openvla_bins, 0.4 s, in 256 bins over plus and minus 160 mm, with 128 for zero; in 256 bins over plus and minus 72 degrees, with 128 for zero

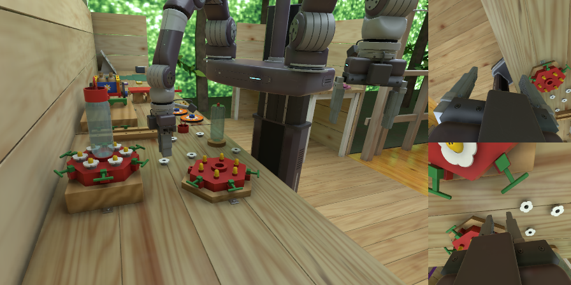R -153 24 794, -2 93 37, -43 -34 83, 30. L 308 -49 537, -4 93 36, -98 -11 18, 94. Base. Camera 405, 4 -93 -37

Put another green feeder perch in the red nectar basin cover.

78 105 181 126 163 140 81 128 128 128 128 128 128 255 128 128 128
